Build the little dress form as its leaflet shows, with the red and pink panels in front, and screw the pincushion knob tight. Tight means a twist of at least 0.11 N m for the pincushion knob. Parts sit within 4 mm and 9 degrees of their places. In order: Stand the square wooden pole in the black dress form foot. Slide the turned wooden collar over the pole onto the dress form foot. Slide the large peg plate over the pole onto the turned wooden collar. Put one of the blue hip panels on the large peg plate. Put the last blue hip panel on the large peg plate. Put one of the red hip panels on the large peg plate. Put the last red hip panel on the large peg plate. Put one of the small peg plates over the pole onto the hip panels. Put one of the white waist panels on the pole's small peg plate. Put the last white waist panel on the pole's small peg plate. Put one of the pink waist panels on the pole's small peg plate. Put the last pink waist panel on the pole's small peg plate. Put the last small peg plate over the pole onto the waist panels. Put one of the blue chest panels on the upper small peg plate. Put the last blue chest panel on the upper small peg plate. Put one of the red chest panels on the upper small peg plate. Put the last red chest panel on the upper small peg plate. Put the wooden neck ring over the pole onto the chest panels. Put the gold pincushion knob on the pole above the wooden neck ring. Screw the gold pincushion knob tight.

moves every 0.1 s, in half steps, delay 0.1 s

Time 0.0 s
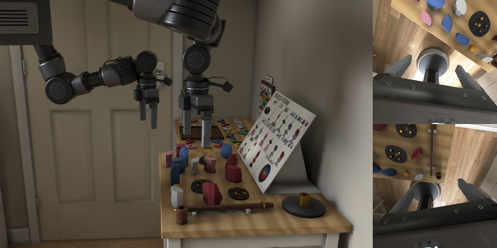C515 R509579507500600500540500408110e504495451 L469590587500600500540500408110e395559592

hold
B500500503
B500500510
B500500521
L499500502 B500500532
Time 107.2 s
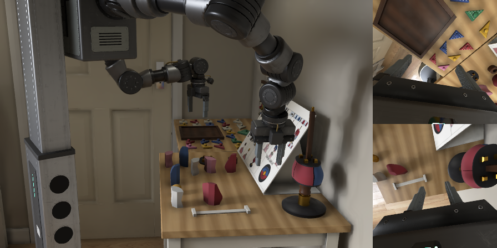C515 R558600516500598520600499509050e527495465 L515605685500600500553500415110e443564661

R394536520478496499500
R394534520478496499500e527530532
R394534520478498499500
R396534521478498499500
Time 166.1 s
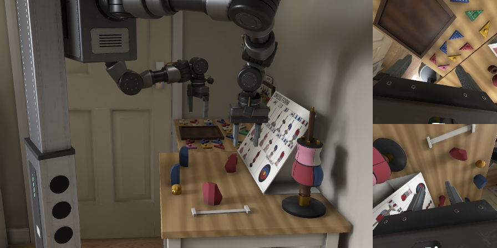C515 R547594542499599514400500494051e542491482 L515605685500600500553500415110e443565661

R437528590496500500500e551528615
R436530592496500500500
R437528590496500500500
R438526593496500500500
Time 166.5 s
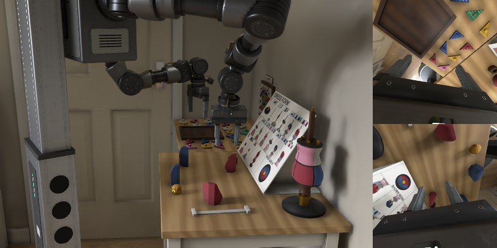C515 R533601563500600510400500494051e554499512 L515605685500600500553500415110e443565661

R436528592494500499500
R435530594494500499500
R436530592496498500500e489534644
R437528590496498500500
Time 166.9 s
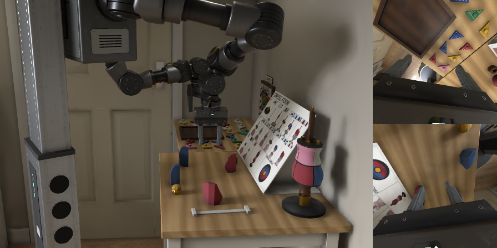C515 R522606580500600506400500494051e556505535 L515605685500600500553500415110e443565661

R437528590496500500500
R438528588494500499500
R443526582
R451522572496500498500
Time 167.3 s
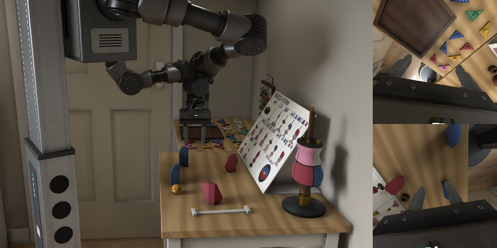C515 R509612598499600502400500494051e550512562 L515605685500600500553500415110e443565661

R465516552
R476510533
R488506517500500500500
R494502508
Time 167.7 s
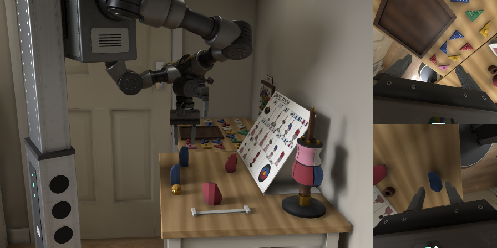C515 R501616610500600500400500494051e542517575 L515605685500600500553500415110e443565661

hold
R499500502
hold
hold
